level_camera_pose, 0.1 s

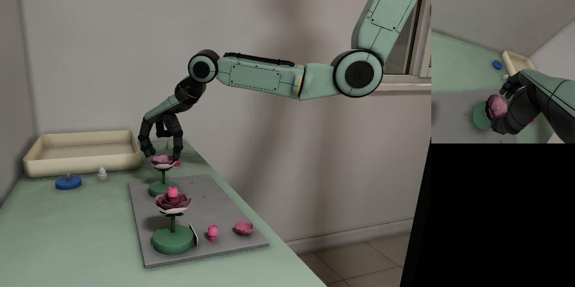R -138 256 837, 3 100 4, -91 1 41, 63, tips 20 15 149, 31 97 150, 8 97 150, -14 49 79. Camera 387, 1 26 96, 100 -2 0
R465564459503600504409501541063t500500500i500500500m500500500r500500500

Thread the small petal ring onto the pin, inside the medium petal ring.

R465562459503600504409501541063
